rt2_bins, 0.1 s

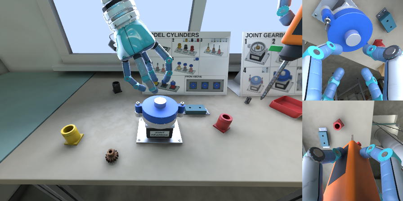R 373 -243 1164, -1 0 -100, -69 72 0, 35, tips 0 -24 122, 23 0 122, 0 24 122, -25 0 122. L 416 -6 1036, -2 -41 -91, 100 -1 -2, 46, tips 0 30 123, 30 0 123, 0 -30 124, -30 0 123. Base. Head 0 35. Camera 164 0 1160, 82 0 -58, 0 -100 0

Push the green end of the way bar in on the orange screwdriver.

0 129 133 128 128 128 142 214 128 128 128 128 128 128 128 128 128 128 128 128 127 130 132 114 127 128 162 128 128 128 128 128 128 128 128 128 128 128 128 128 128 128 128 128
